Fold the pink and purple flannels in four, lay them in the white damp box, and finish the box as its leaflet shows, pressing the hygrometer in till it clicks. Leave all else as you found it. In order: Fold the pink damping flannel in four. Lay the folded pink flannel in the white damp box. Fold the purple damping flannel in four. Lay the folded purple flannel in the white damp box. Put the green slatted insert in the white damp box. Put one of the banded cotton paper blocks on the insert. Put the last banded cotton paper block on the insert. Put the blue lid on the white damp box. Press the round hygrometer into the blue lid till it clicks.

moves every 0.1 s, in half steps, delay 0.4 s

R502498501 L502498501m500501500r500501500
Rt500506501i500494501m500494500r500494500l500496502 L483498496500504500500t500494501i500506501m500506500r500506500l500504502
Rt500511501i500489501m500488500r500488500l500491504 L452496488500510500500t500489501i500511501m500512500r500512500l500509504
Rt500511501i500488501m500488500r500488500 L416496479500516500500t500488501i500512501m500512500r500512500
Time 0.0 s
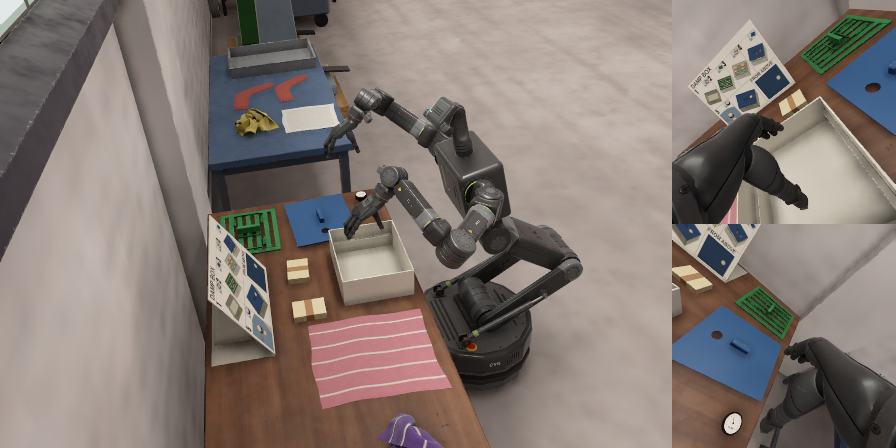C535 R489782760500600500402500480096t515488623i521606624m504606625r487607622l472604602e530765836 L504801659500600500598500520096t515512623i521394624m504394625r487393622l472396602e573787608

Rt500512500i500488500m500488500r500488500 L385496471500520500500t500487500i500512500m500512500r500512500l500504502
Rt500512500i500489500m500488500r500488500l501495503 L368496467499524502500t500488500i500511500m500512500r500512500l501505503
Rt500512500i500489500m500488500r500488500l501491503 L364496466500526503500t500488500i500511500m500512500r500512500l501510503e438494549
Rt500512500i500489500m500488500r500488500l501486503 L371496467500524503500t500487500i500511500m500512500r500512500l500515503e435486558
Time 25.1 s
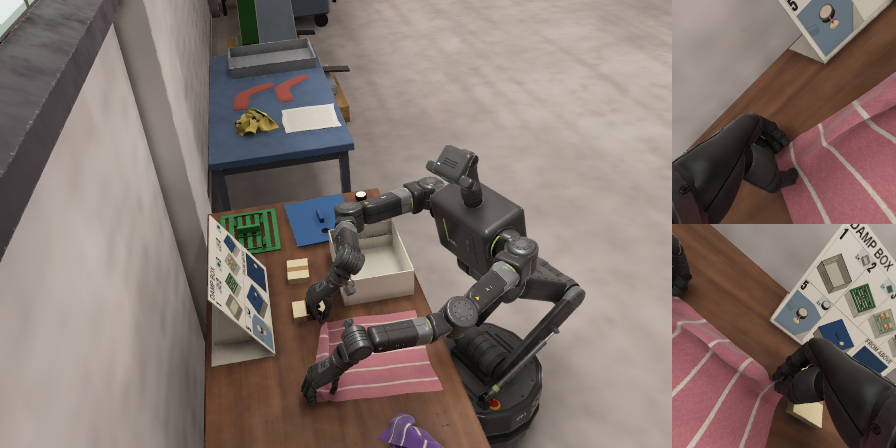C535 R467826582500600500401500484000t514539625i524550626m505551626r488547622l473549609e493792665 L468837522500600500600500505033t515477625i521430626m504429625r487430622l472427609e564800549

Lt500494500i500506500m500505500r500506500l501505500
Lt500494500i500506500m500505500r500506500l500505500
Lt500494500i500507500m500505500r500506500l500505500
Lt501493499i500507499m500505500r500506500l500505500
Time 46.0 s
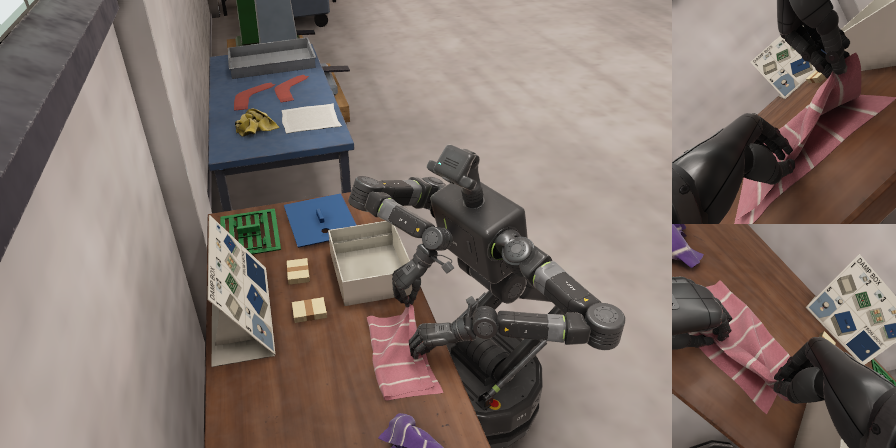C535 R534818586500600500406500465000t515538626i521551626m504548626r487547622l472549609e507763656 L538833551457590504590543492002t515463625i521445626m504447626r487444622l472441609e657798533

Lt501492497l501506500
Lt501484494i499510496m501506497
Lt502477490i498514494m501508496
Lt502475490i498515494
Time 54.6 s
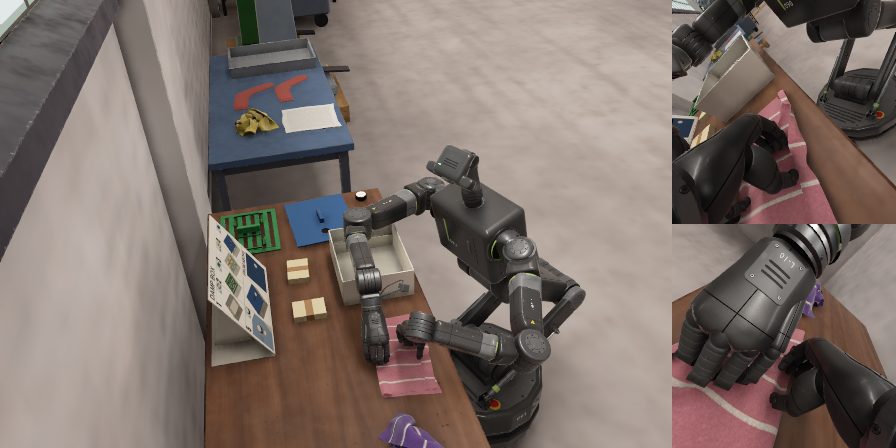C535 R511837553500600499511499401034t515522625i521570626m504571626r487572622l473575609e499792655 L537837556500600500511500401036t515479624i521427625m504428625r487428622l472426609e608814528

Rt500507499i500492499m500494499r500495500l500495500 Lt500494500i500505500m500505500r500505500l500505500
Rt500507499i500492499m500494500r500495500l500495500 Lt500494500i500505500m500505500r500505500l501505500
Rt500507499i500492499m500495500r500495500l500494500 Lt500493500i500505500m500505500r500505500l501505500
Rm500495500r500495500l500494500 Lt500493500i500505500m500506500r500505500l500505500
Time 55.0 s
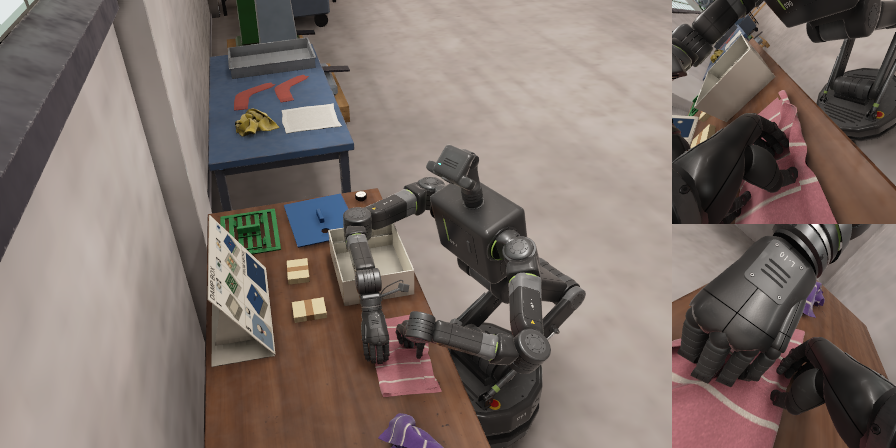C535 R511837553500600500511500401022t515526625i521562626m504565626r487565622l473570609e499792655 L537837556500600500511500401028t515476625i521431625m504435625r487434622l472432609e608813528

Rt500505500i500493499m500494500r500495500l500494500 Lt500492499i500505500m500506500r500505500l500505500
Rt500506500i500494499m500494500r500495500l500494500 Lt500491499i500506500m500506500r500506500l500505500
Rt500506500m500494500r500495500l500494500 Lt501491499i500506500m500506500r500506500l500505500
Rt500508499m500493499r500494500l500494500 Li500506500m500506500r500506500l500505500
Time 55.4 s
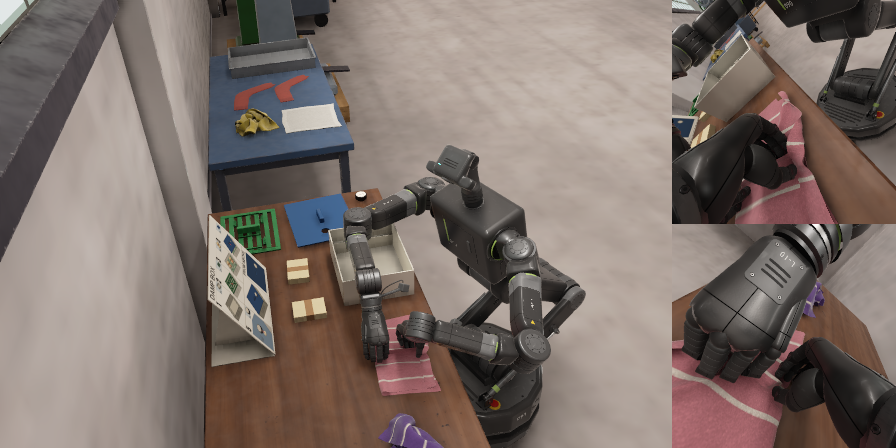C535 R511837553500600500511500401011t515531625i522555626m504559626r487560622l472564609e499792655 L537837556500600500511500401020t515473625i521436625m504440626r487440622l473438609e608813528

Rt501508499i499498499m500493499r500494500l500494500 L500500503t500494500i500507500m500506500r500506500l500505500
Rt501509499r500495500l500495500 Lt500495500i500507499m500505499l500505500
Rt502509497i499494498m500498499 Lt500493500i500508498
Rt502517494i499490496m501497498 Lt500493499i500505499
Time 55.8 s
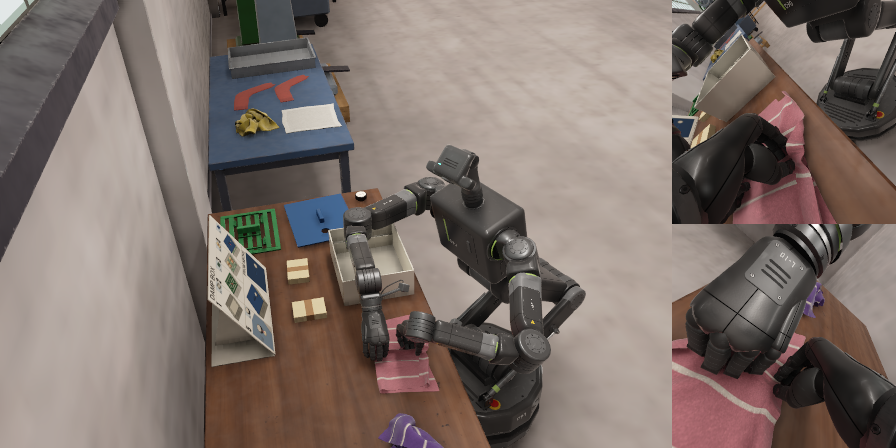C535 R512837553500600500511500401001t514535625i522549625m504553626r487553622l472555610e499792655 L537837556500600500511500401003t515463625i521442626m504448626r487447622l472445609e608813528

Rt503524490i498485494m501494496 Lt501486495i499508497m501506497
Lt502478491i499513495m501508496
Lt503474489i498515494m501509495
hold
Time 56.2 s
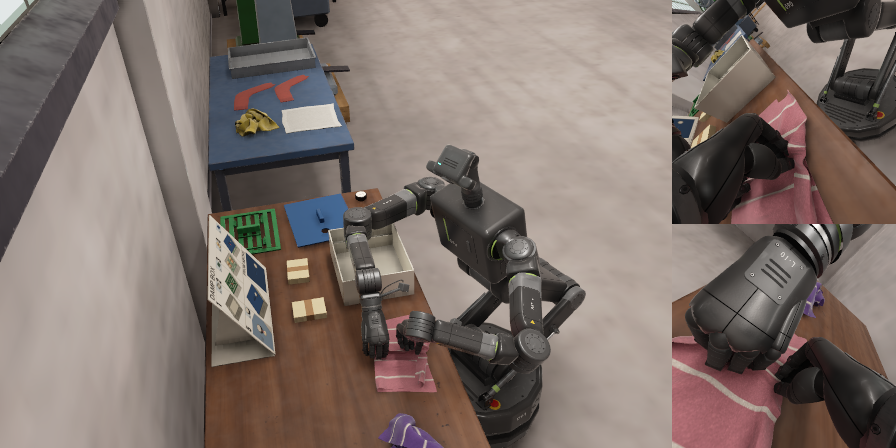C535 R511837553500600500511500401000t514537626i521551626m504549626r487547622l472550610e499792655 L537837556500600500511500401000t515463626i521447626m503450627r487452622l472450609e608813528

hold
hold
L502498501
R500498503
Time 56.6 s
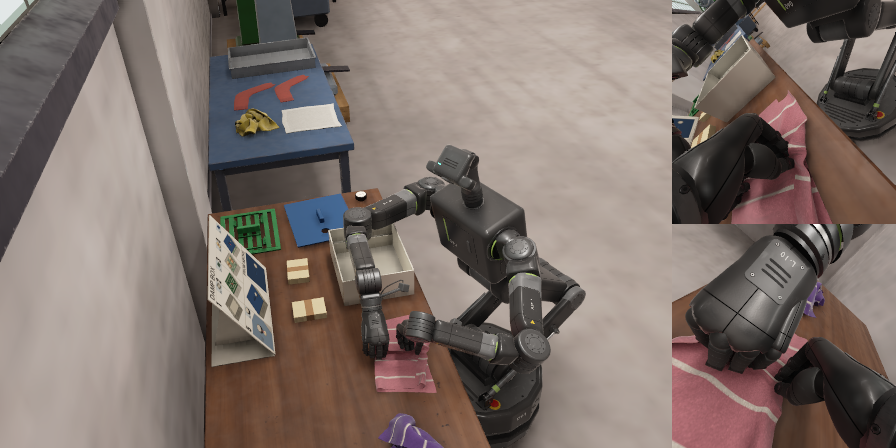C535 R512837553500600500511500401000t513537625i520549625m504549625r487547622l472549610e499792655 L537837556500600500511500401000t515462626i521449626m503450626r487452622l472451609e608813528

R499492504 L499492502
R499476504 L499476502
R497456503500500500500 L500454503
R499432502 L503430503e486468498
R500416503 L500414503e480458499
R500400503e517444489 L502402501
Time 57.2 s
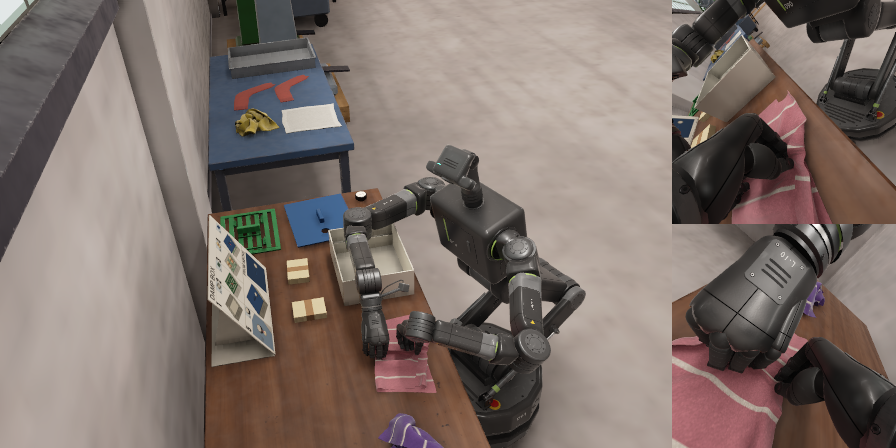C535 R511837553500600500511500401000t513537625i520549625m504549625r487547622l472549610e499791655 L537836556500600500511500401000t514462625i519449626m503450626r487452622l472451609e607813528

R500394503e525430489 L500394503e473442501
R500386503e530430486 L500388503e477426502
R500384503e535440483 L500384503e478416505
R502384504e544438479 L502382504e479412509
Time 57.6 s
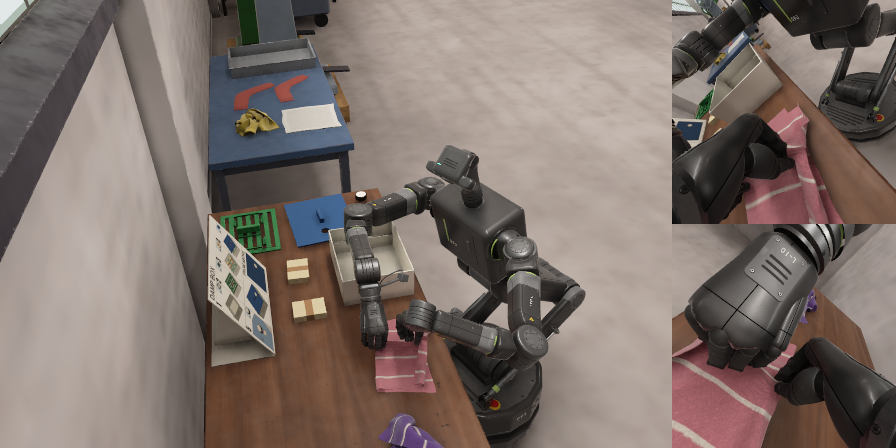C535 R511825553500600500511500401000t513538625i520549625m504549625r487547622l472549610e500786654 L537824556500600500511500401000t514462625i519449626m503451626r487452622l472451609e605808528

R499388507e550438482 L501388508e477420515
R498398521500500500500e534446494 L498400521e475434518
R495420543e506460518 L495420543498498499500
R486444572500498500500 L489446572
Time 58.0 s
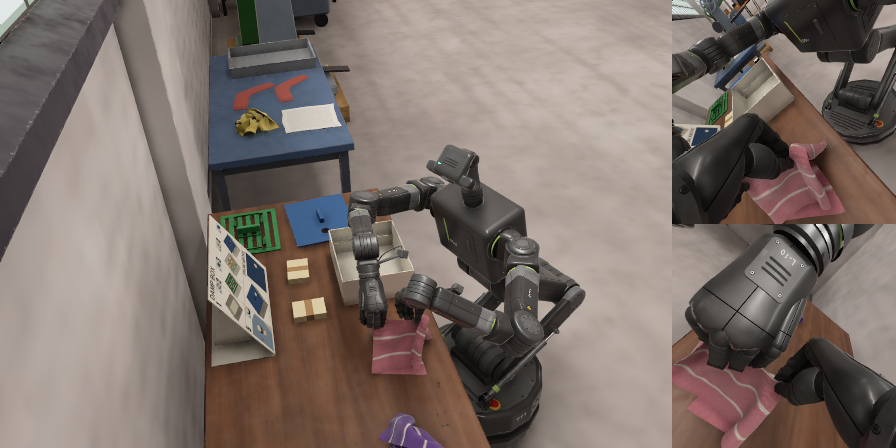C535 R511800553500600500511500401000t513538625i520549625m504549625r487547622l472549610e508769652 L537799556500600500511500401000t514462625i519449626m503450626r487452622l472451609e600789528

R481462594 L483464595
R481476607500498500500 L481478610500498500500
R483480611500498500500 L481480612
R483482614 L483482614e462478526
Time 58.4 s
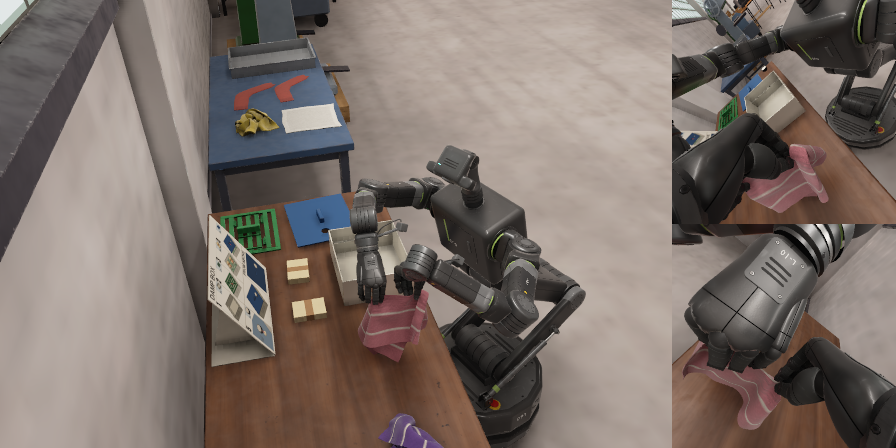C535 R510781558500600501511501401000t513538625i520549625m504549625r487547622l472549610e509759657 L536781561500600500512500401000t514462625i519449626m503450626r487452622l472451609e594778532

R483482614501498498500 L484482612502498501500
R483482614501496498500 L484482615500496500500
R481482612 L483484616
R480484611 L481482612502498501500e451470545
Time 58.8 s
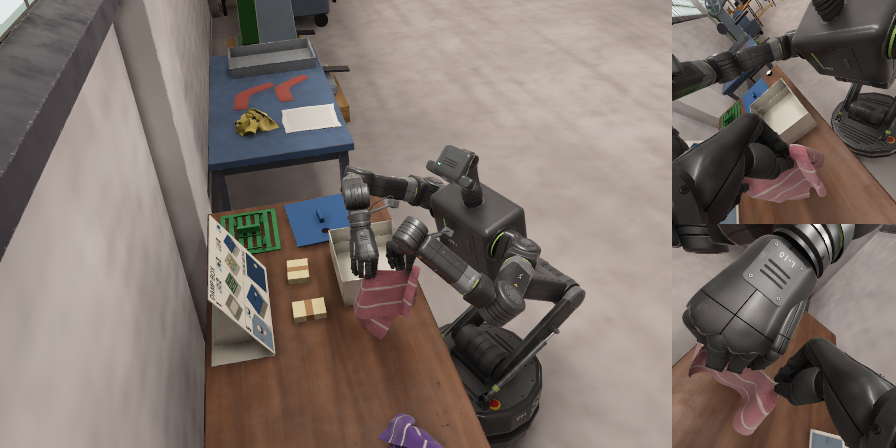C535 R506777576500600500512500401000t513538625i520549625m504549625r487547622l472549610e500759672 L532777580501600500512499401000t514462625i519449626m503450626r487452622l472451609e588775536

R481482612500498500500 L481482612502498501500i501513495e455468551
R483482611500496500500e493512589 L483482611502496501500e455466554
R485484605e499510582 L485484605e458470556
R488486586 L489486585e467476548
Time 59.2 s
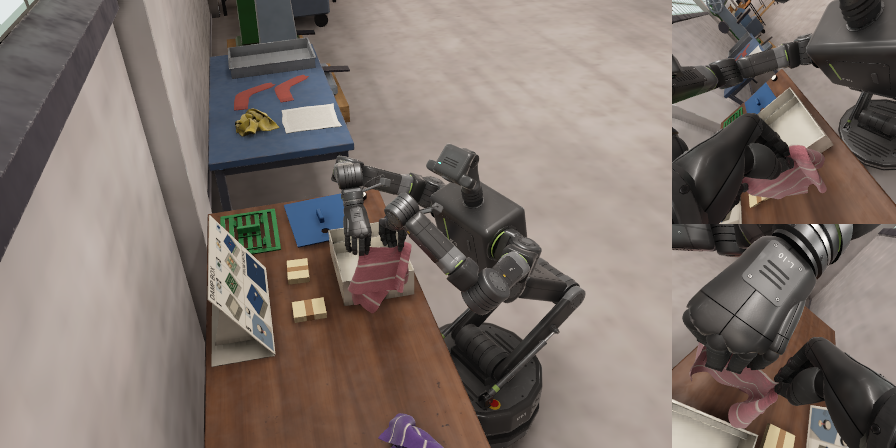C535 R503773599500600500514500401000t513538625i520549625m504549625r487547622l472549610e493760691 L529773603501600499514499401000t514462625i519449626m503450626r487452622l472451609e579769543

R491490560 L492490559
R495494530 L495494530
R499496510 L499496510500498500500
hold
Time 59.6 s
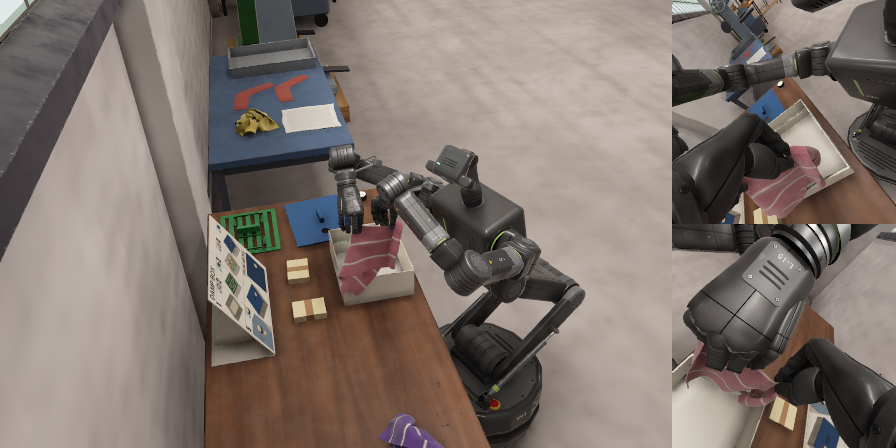C535 R499770621500600500516500401000t513538625i520549625m504549625r487547622l472549610e491762710 L524770625500600500516500401000t514462626i520449626m503451626r487452622l472451609e570762554

hold
hold
hold
hold
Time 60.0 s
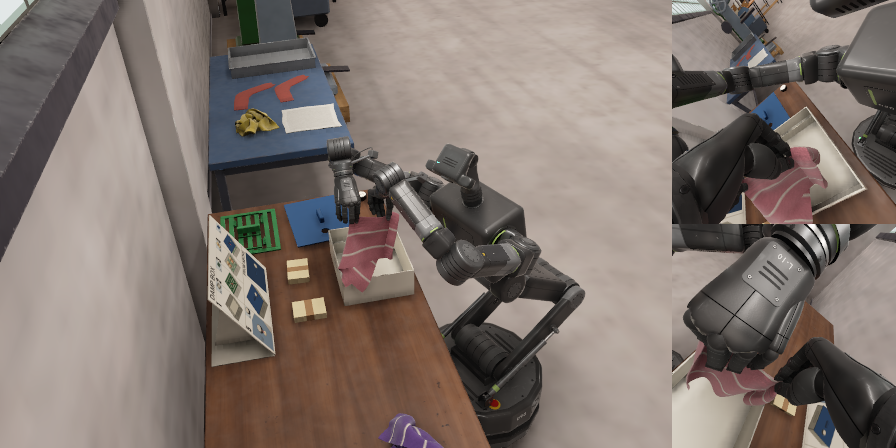C535 R497769629501600500516500401000t513538625i520549625m504549625r487547622l472549610e491764716 L523769634501600500517500401000t515462626i520449626m503451626r487452622l472451609e566760559

L504500498
R504498495 L505500497
hold
L505498497
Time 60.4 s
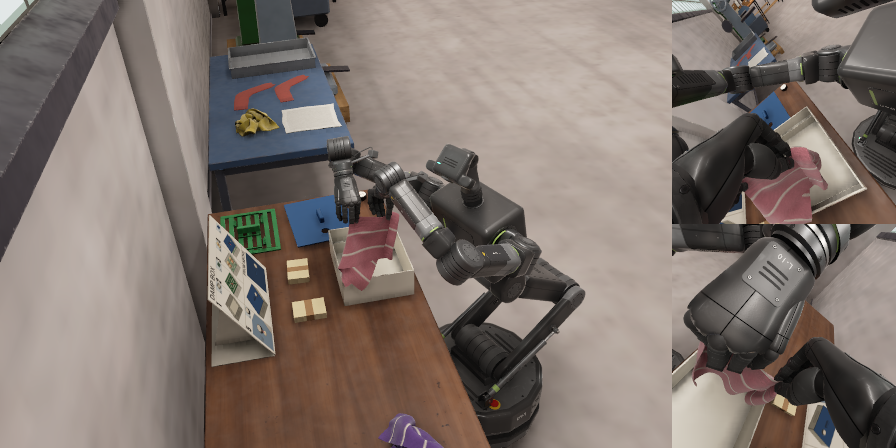C535 R497769629501600500516500401000t513538625i520549625m504549625r487547622l472549610e491764716 L523769634501600500517499401000t515462626i520449626m503451626r487452622l472451609e566760559

hold
hold
hold
hold
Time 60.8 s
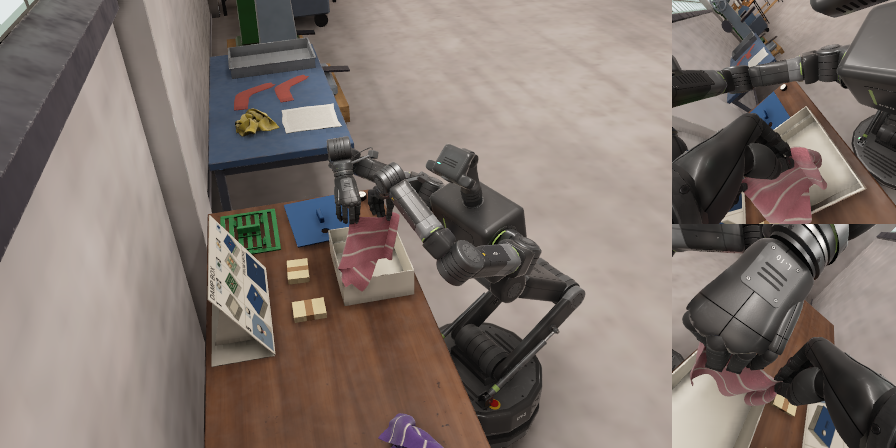C535 R497769629501600500516500401000t513538625i520549625m504549625r487547622l472549610e491764716 L523769634500600500517500401000t515462626i520449626m503451626r487452622l472451609e567760559

R503498500
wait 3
R503520497500498500500 L505520497
R505544494 L505544494
R503570490 L503570490502500501500
R503582490 L505582488e507550464
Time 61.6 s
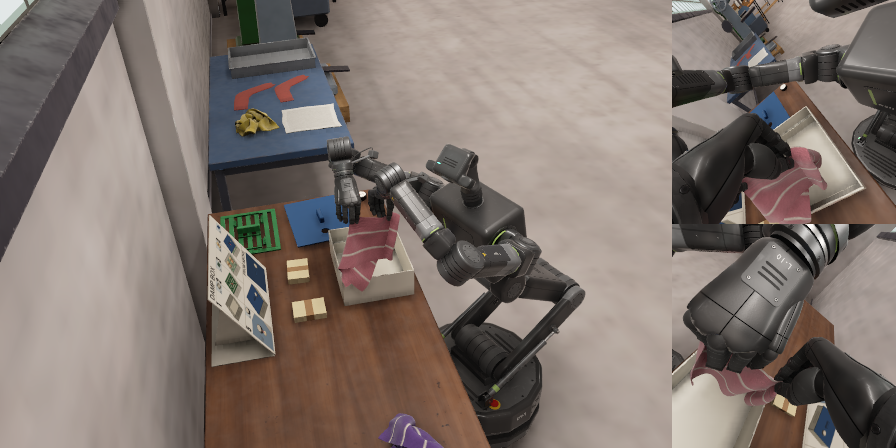C535 R497769629501600500516500401000t513538625i520549625m504549625r487547622l472549610e491764716 L523769633501600500517500401000t515462626i520449626m503450626r487452622l472451609e567760559

R505592491 L506588490e508550465
R505588497499500502500 L507586495e509544471
R502580510 L502580510
R498572524 L499572523
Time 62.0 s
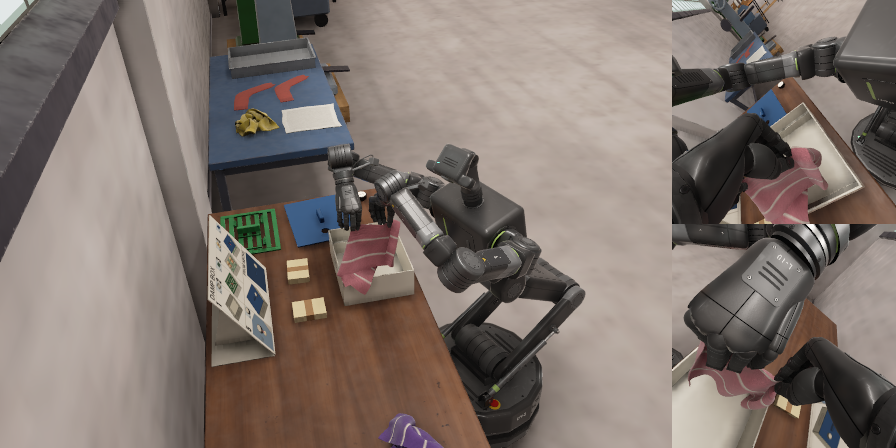C535 R497777628501600500517500401000t513538625i520549625m504549625r487547622l472549610e490768717 L523777633500600500517500401000t515462626i520449626m503450626r487452622l472451609e567765555

R495564543e509532555 L496564541
R492556556e515530563 L495556556
R491552566 L493554567
R490554570 L492552572
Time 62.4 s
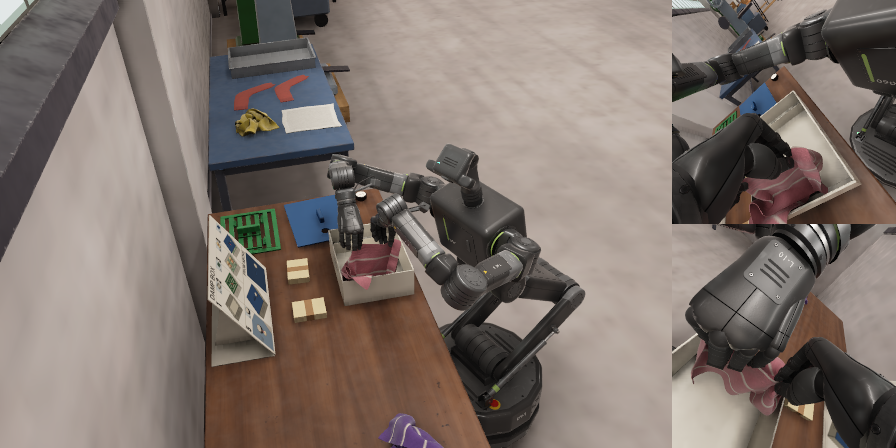C535 R498797628500600500517500401000t513538625i520549625m504549625r487547622l472549610e488779724 L524797632500600500517500401000t515462626i520449626m503451626r487452622l472451609e567776550

R489556572 L492556572e462516542
R489558569502498501500 L492558569e465516541
R490560562 L493562564e467518543
R491560558 L492560559e468520544
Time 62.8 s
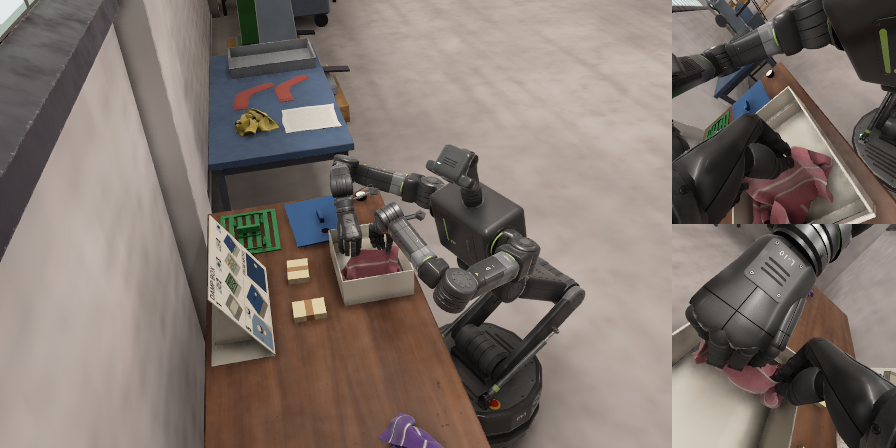C535 R496808638500600500517500401000t513538625i520549625m504549625r487547622l472549610e491784735 L522808642500600500516500401000t515462626i520449626m503450626r487452622l472451609e562779554

R493556546 L494556547
R495552537 L498552537
R496542523 L499542523
R500530513 L500530513
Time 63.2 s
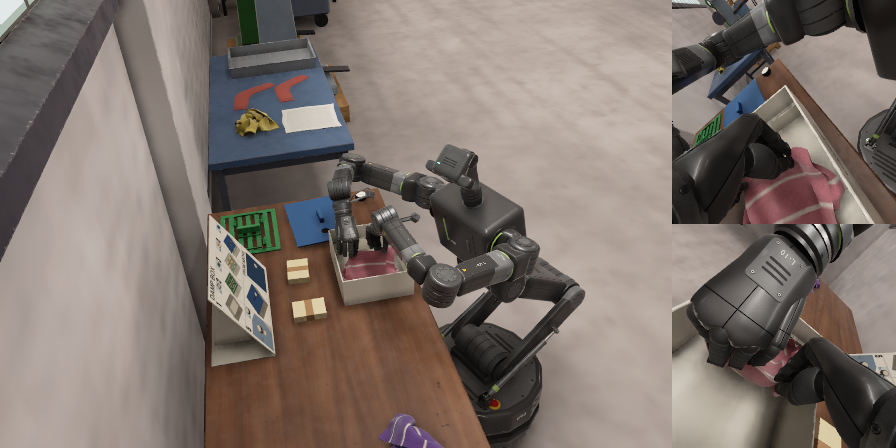C535 R493822653500600500518500402000t513538625i520549625m504549625r487547622l472549610e500793752 L519822658500600500516500401000t515462626i520449626m503450626r487452622l472451609e553783565

R499514504 L500514506
hold
L503498500
R501496498
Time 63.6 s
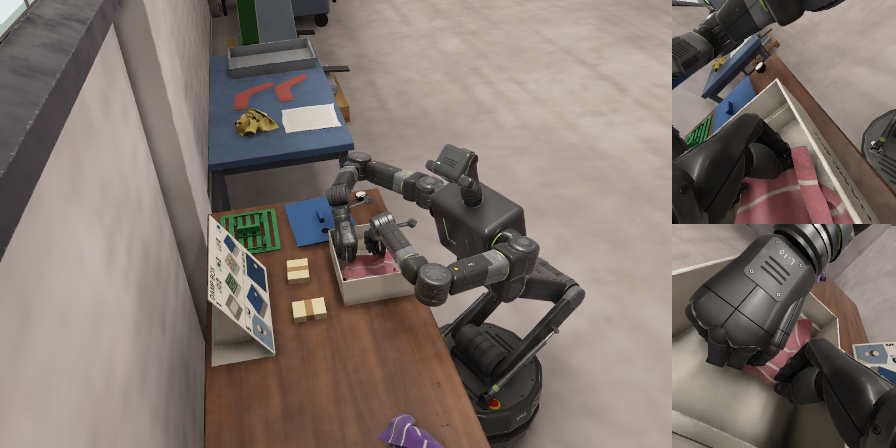C535 R492832660500600500518500402000t513538625i520549625m504549625r487547622l472549610e504796758 L518832665500600500516500401000t515462626i520449626m503450626r487452622l472451609e550788569

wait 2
R501494498t504518493i500492496m500499498r500504500l499503500 L503496497
R501492498t503502497i501506500m500511500r500509500l498513501 L503494497
R501490498t502487499i501519501m500516500r500519501l499521501 L503492500
R501488498t502483500i500522500m500520500r500519500l501521500 L503492500
R503484497t500482501i500520499m500517501r501512499l502513499 L501490498m502508496
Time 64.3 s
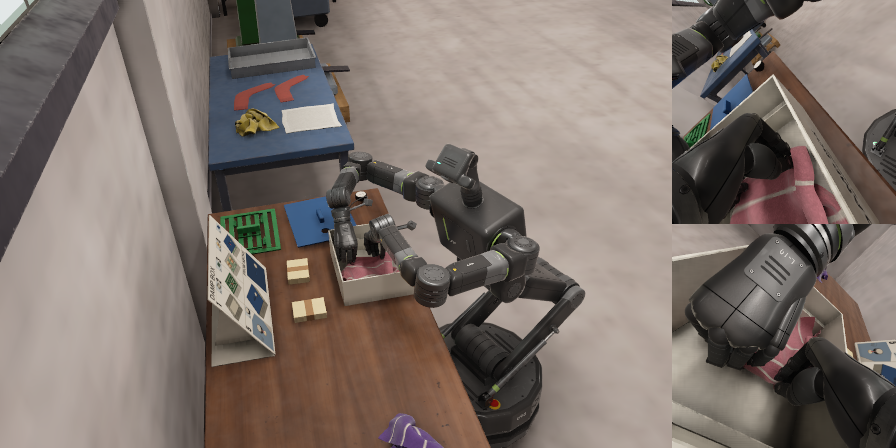C535 R492834661500600500518500402000t513538625i520549625m504549625r487547622l472549610e505796758 L518833665500600500516500401000t515462626i520449626m503450626r487452622l472451609e550788569

R503480497t500492500i500509499m500509500r500509499l502507499 L501490498
R503470497t500498500i500502499 L501486498
R503458500500502500500i500499500r500504500 L501482498
R502442501 L503476497
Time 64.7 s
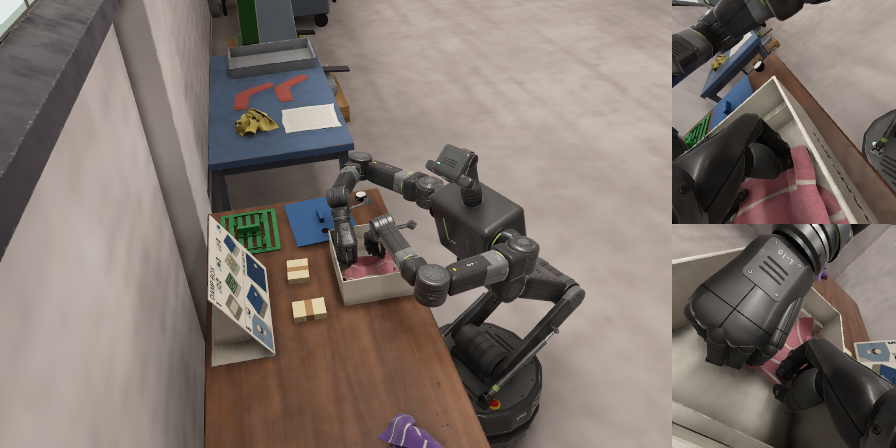C535 R492832661500600500518500402026t515526624i521568626m504567625r487566622l471571610e504795758 L518833665500600500516500401000t515461625i520449626m503452626r487452622l472451609e550788569

R500428503500502500500 L501470496
R498420506500502500500e495476493 L502454491e505474497
R497420513500504500500 L503438484e508466496
R493424520500506500500 L507418477e513460490
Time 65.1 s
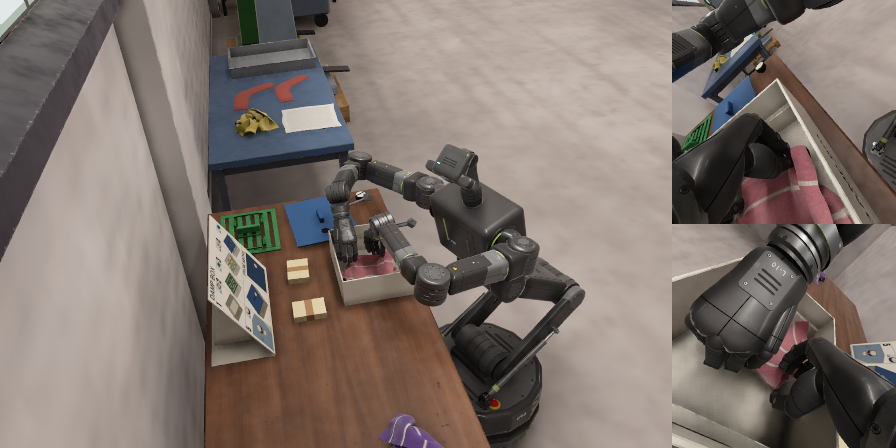C535 R492827661500600500517500402037t515521624i521573625m504573625r487572621l473575610e504794757 L518830665500600500516500401000t515461625i520449626m503451626r487452622l472451609e550787569

R492426528500508500500 L507398470e517456489
R490430531500508500500 L508388465e519452490
R489430532500508500500 L508384465e521452491
R491438529500510500500 L510386464500498500500e518454497
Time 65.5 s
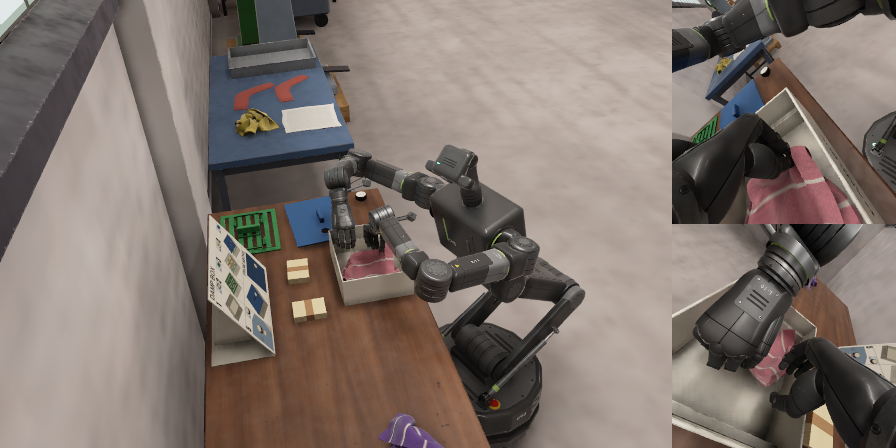C535 R491812662500600500515500401036t515521624i521573625m504573625r488573621l473575610e503790756 L518822663500600500517500401000t515461625i520449626m503451626r487452622l472451609e551782569

R496446523500514500500 L509386461500494500500e522452495
R504460514500520500500e500494503 L510390454498490499500e529448493
R509476505503526500500e505494504 L511392449498488499500e535448490
R513486498503530500500 L511392447500486500500e535448493
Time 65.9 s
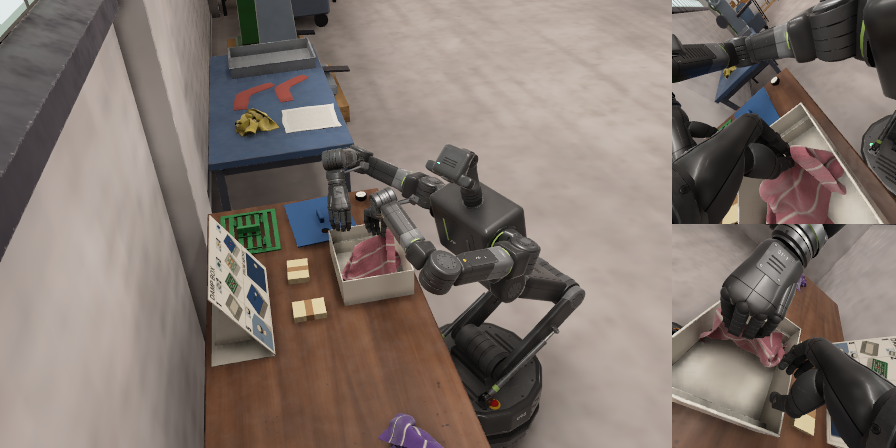C535 R488798668500600500510500400036t515521624i521573625m504573625r488573621l473575610e504787756 L519801657500600500517500401000t515461625i520449626m503451626r487452622l472451609e555773566

R515490497500532500500 L512392445500484500500e535450496
R515492497500532500500 L512394445500482500500e534450500
R515492497500532500500 L511392447500482500500e533450507
R519492493500530500500 L511396444500484500500e533450510
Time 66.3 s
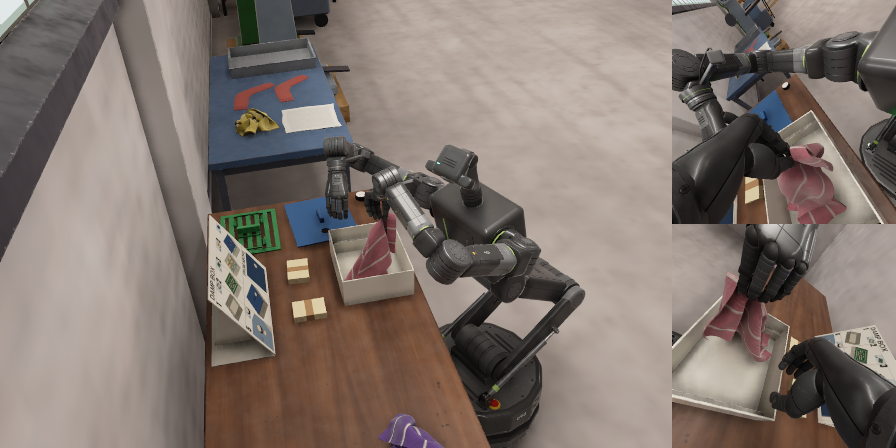C535 R488790672500600500494500400036t515521624i521573625m504573625r488573621l473575610e505784757 L521775647500600500524500403000t515461625i520449626m503451626r487452622l472451609e563760564

R522494490500530500500 L512404437498484499500
R532494477500528500500 L515416426500484500500
R545496462500526500500 L518432413500486500500
R557496448502524501500 L521448400500486500500
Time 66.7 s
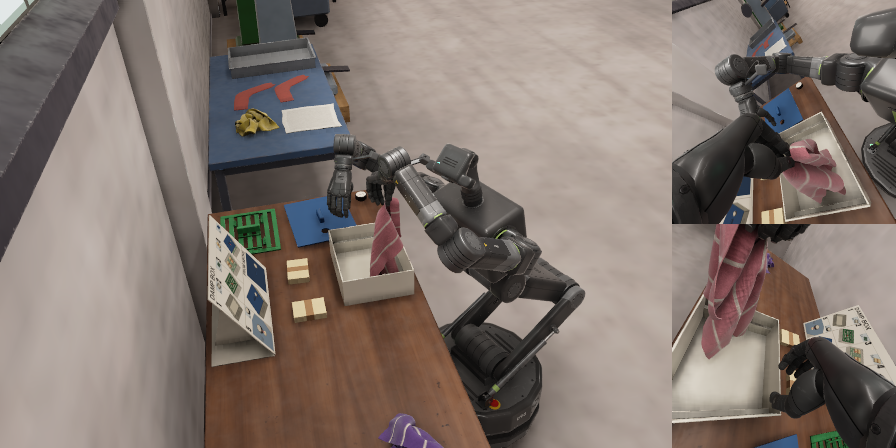C535 R491788671500600500471500404036t515521624i521573625m504573625r488573621l473575610e506783758 L523754636500600501535501406000t516461625i520449626m503452626r487452622l472451609e570749564

R564498439500522500500 L525458390499488502500e539490473
R568498437500520500500 L526464388499488502500e540492474
R571498437500520500500 L526466388498488499500e535492480
R569496433500520500500 L525470390498490499500e529494485
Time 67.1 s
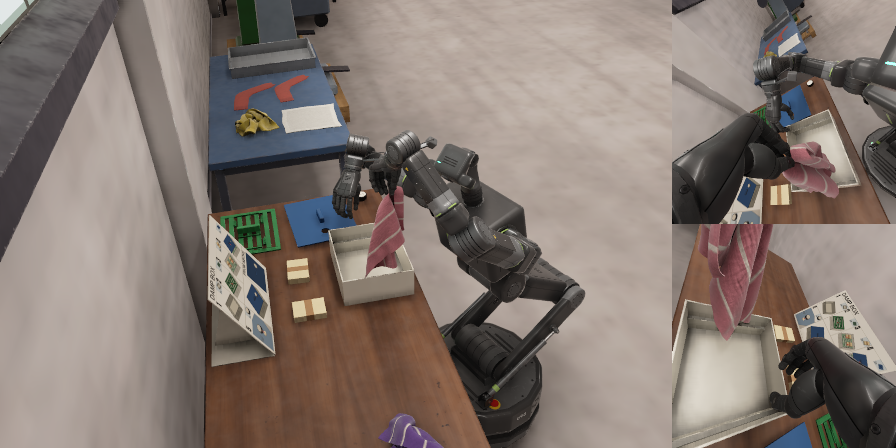C535 R498788666500600500453500412036t515521624i521573625m504573625r488573621l473575610e503778753 L526738620500600501545501411000t516461625i520449626m503452626r487452622l472451609e577744563

R566496428498518499500 L525476390499492502500e527496483
R564498415500516497500 L529490388499494502500e533500476
R561498405501514498500 L530502390e549494476
R557498404500512500500 L531510395e558486481
